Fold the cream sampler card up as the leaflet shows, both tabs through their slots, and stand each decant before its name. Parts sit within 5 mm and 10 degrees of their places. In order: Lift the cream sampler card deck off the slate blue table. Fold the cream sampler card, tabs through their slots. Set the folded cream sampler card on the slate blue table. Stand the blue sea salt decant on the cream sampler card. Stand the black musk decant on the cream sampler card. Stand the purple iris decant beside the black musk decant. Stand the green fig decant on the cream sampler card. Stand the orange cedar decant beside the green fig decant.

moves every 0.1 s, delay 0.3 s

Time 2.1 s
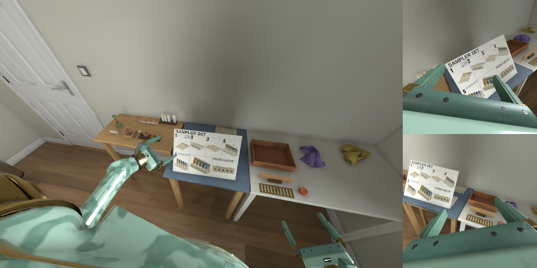C545 R588637285495518598591461511110e598591169 L457628358559529576563542435110e410609245 E522545

hold
R500500500500500499500
R501500500500499497500
R503500500501499493500
R506499501502498487500
R508499501502497482500
R509499502502496477500
R511498502503496472500e505499503
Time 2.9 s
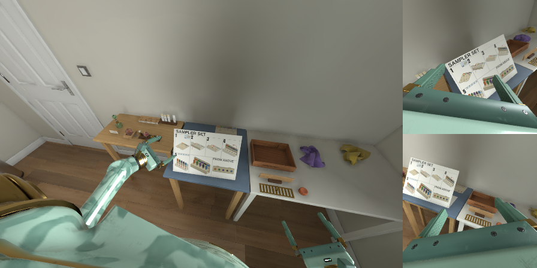C545 R589637286496517598588453512110e599591169 L457628358559529576563542435110e410609245 E522545

R513498502503495468500e506498504
R514499502503494464500e506498504
R515498502504493459500e506498504
R516498502505493455500e506499504
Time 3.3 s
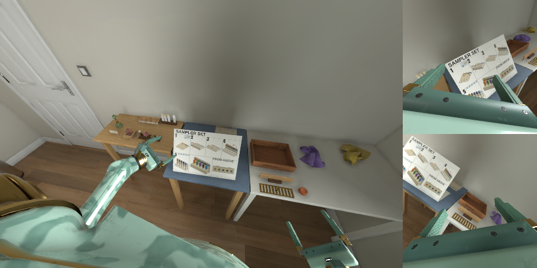C545 R594636286496514599563424514110e600590170 L457628358559529576563542435110e410609245 E522545

R516498502505492451500e506498505
R515498502505491448500e507498505
R516498501505491446500e507497505
R516499500506490443500e507497505
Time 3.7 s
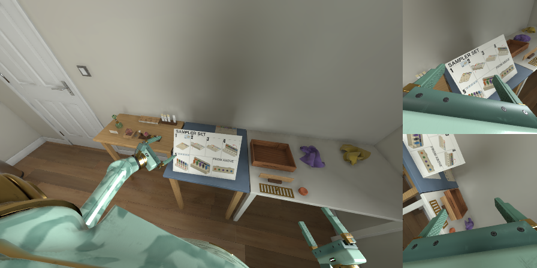C545 R600636287494511599502401511110e603590172 L457628358559529576563542435110e410609245 E522545

R516500500506489441500e508497506
R516502499507488440500e508497506
R516502498507487439500e508496506
R515504497507487439500e508495506
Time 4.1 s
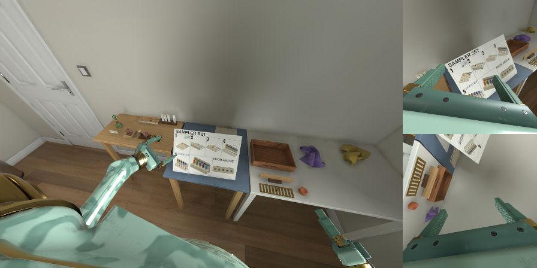C545 R607635288487509599426433497110e606589175 L457628358559529576563542435110e410609245 E522545

R515506496507485439500e509495506
R516508495507484439500e509495506
R518509493508483440500
R519510491507481441500
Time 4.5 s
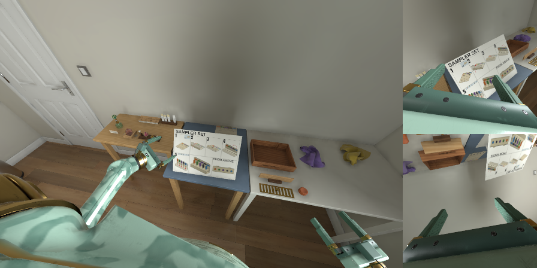C545 R614637287478513597405520476110e610587178 L457628358559529576563542435110e410609245 E522545

R519511490506480443500
R519512490506479446500
R521512488506478449500
R522512487505478452500
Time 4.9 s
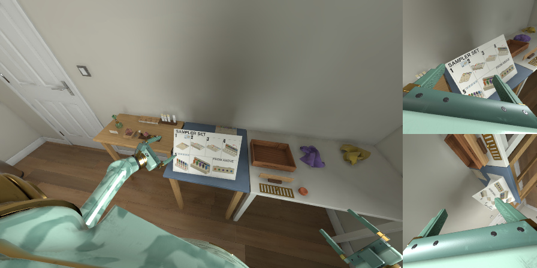C545 R622641284470526592467587464110e613585180 L457628358559529576563542435110e410609245 E522545

R521512486504478455500
R521511485503477459500
R522510485502478462500
R521509485501479466500e504496503
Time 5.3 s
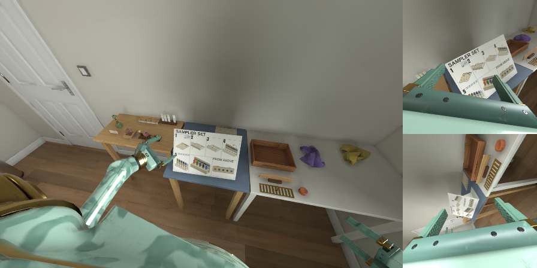C545 R631647279467543584547585476110e616583182 L457628358559529576563542435110e410609245 E522545

R520508485500480470500e503497503
R519507486500481473500e504497503
R517506487500483477500e504496503
R514505489499485481500e503497502
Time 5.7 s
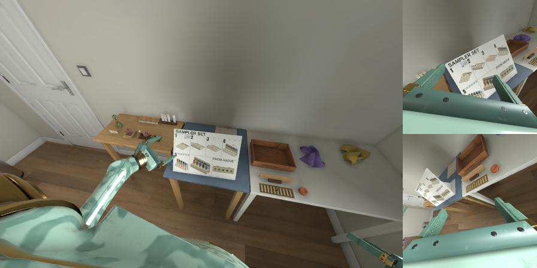C545 R641651272469558575589546502110e618581184 L457628358559529576563542435110e410609245 E522545

R512503490499488484500e503497501
R510502492499490488500e502498501
R507502494499493492500
R505501496499496495500
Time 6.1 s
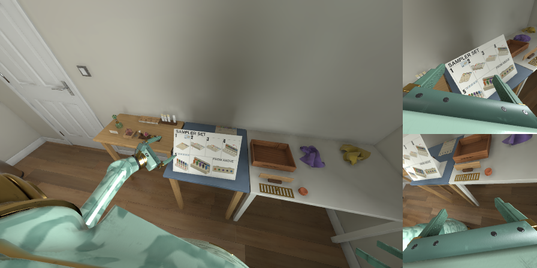C545 R648654266473569568596512527110e619579185 L457628358559529576563542435110e410609245 E522545

R502501498500498497500
R500500499
hold
hold
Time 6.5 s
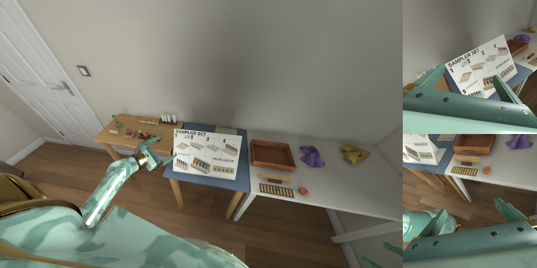C545 R651654265474572565594503534110e620579185 L457628358559529576563542435110e410609245 E522545

hold
E491500
E467500
E433500
E401500
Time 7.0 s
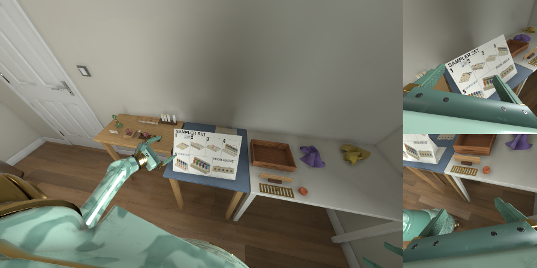C545 R650654266474571565594503535110e620579186 L456628357558529576564542435110e410609244 E521545

E379501
E371501
E379501
E402500
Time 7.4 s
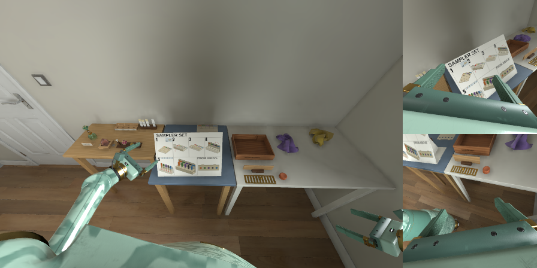C545 R634654307456571555580503560110e628579222 L422628339534529590579542456110e410609218 E505545

E437500
hold
hold
hold
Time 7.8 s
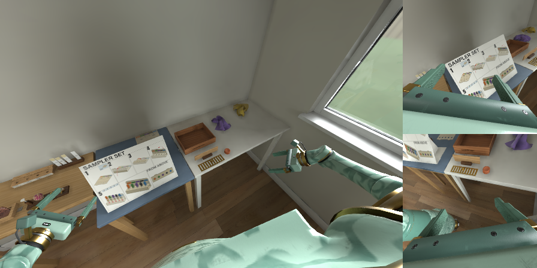C545 R581654362435571527541503591110e617579284 L379628289487529595591542500110e427609176 E476545

hold
hold
hold
hold
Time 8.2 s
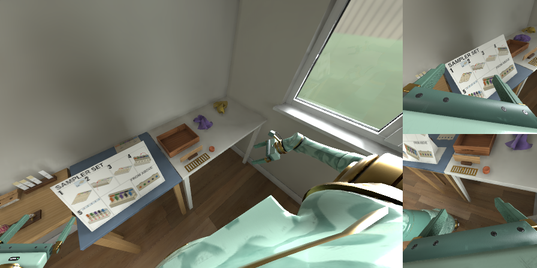C545 R572654367434571522535503594110e612579292 L376628280480529594590542506110e431609171 E472545

B502500504
B505499511
B509498520
B514497530
B518497539
B522496546
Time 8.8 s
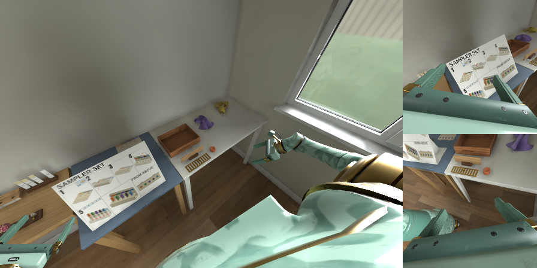C545 R572654367434571523535503594110e611579294 L376628280480529594590542506110e431609172 E472545

B526496554
B528496561
R499500501 B531495566
B534495571
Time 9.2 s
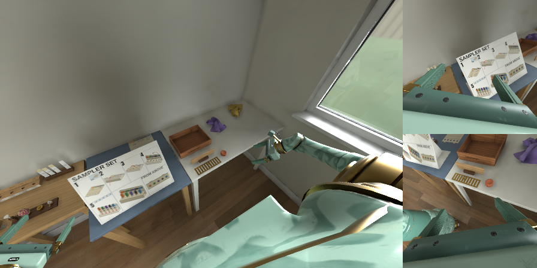C545 R572654367434571523535503594110e610579296 L376628280480529594590542506110e432609171 E472545

B535495575
B536495578
B537495580
B538495580
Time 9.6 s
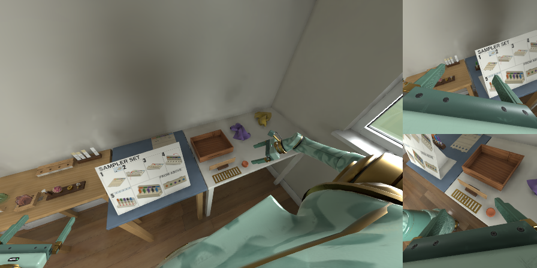C545 R571654367434571522535503594110e609579297 L375628280480529594590542506110e432609171 E472545

B537495578
B536495576
B535495574
B533495570
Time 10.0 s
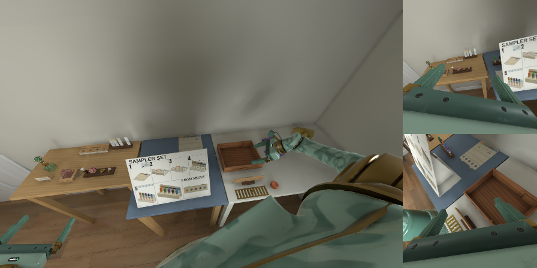C545 R571654367434571522535503594110e610579297 L376628280480529594590542506110e432609171 E472545

B530495564
B527496558
R501499499500500500500 B524496551
B520496543
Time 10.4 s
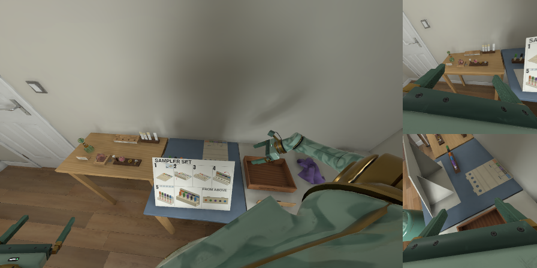C545 R572654367434571522535503594110e610579296 L376628280480529594590542506110e432609171 E472545

R500499499 B516497534
B512498526
B508499517
hold
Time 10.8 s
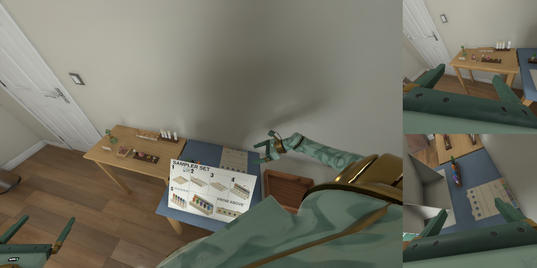C545 R572654367434572522535503594110e612579294 L376628280480529594590542506110e432609171 E472545

hold
hold
hold
hold
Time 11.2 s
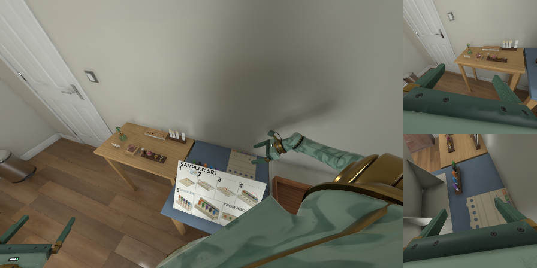C545 R572654367434572522535503594110e613579292 L376628280480529594590542506110e431609171 E472545

hold
hold
hold
R500501500 L500501500
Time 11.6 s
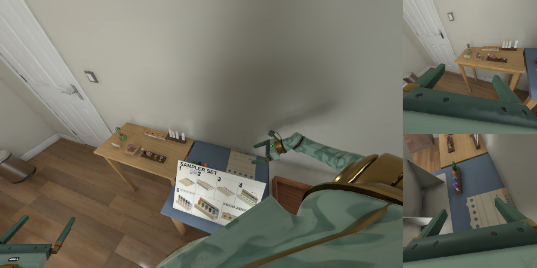C545 R572654367434572522535503594110e612579292 L376628280480529594590542506110e431609171 E472545

R500506500e501503502 L500506500e492501495
R500512500e502508502 L500512500e487505491
R500518500e502514502 L500518500e486510491
R500523500e500519503 L500523500e487513493
